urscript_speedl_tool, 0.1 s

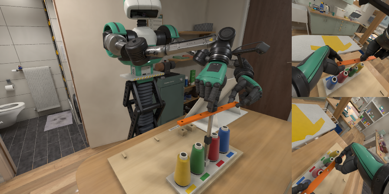R 206 194 405, 0 100 1, -65 1 -76, 14, tips 16 28 124, 15 68 125, 6 46 62, -10 44 55, -22 42 50. L 312 211 457, -75 58 -32, -39 0 92, 4, tips 16 -34 124, 15 -61 126, 7 -45 63, -10 -43 56, -22 -42 51. Base. Camera 464, -2 36 93, 100 5 0

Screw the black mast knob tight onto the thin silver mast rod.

speedl(in_tool([-0.007, -0.007, -0.001, 0.00, 0.00, -0.44]), a=5) # right
rq_move(212) # right
set_thumb([0.001, -0.020, 0.001]) # right
set_index([0.000, 0.000, 0.000]) # right
set_middle([0.000, 0.000, 0.000]) # right
set_ring([0.000, 0.000, 0.000]) # right
set_little([0.000, 0.000, 0.000]) # right
speedl(in_tool([0.000, 0.000, 0.000, 0.00, 0.00, 0.00]), a=5) # left
rq_move(255) # left
set_thumb([0.000, 0.000, 0.000]) # left
set_index([0.000, 0.000, 0.000]) # left
set_middle([0.000, 0.000, 0.000]) # left
set_ring([0.000, 0.000, 0.000]) # left
set_little([0.000, 0.000, 0.000]) # left
set_base([0.000, 0.000, 0.00])
